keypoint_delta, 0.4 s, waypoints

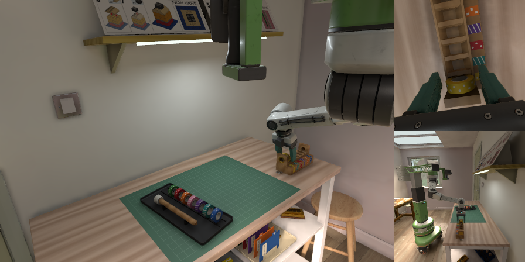R 390 511 1034, 21 97 16, 61 0 -79, 62. Base. Camera 582, -2 33 94, 100 5 0

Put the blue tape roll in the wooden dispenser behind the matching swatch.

R481452479496498503501500507 B500500500
